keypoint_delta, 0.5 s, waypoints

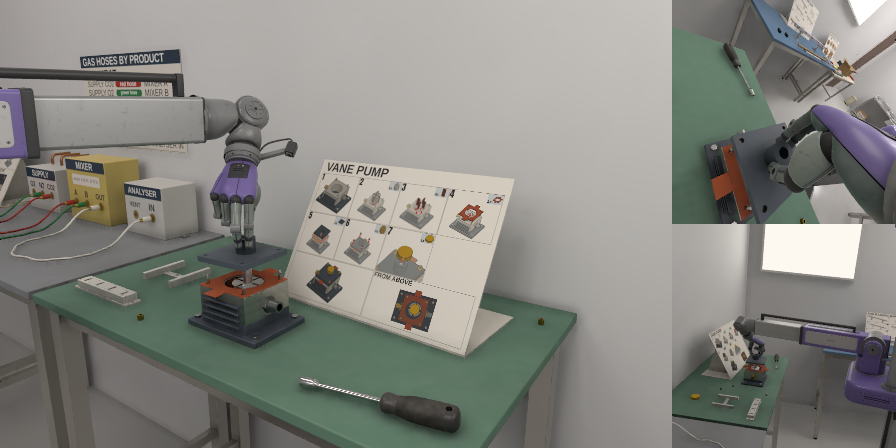R -160 254 896, -4 100 -1, 0 -1 -100, 27, tips 15 27 122, 23 68 123, 6 69 123, -7 29 64, -17 31 56. Base. Camera 1235, 0 25 97, 100 1 0

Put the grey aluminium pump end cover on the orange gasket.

R501508500497500485496500515t502521493i498488497m500489496r500500499l500500501 B500500500
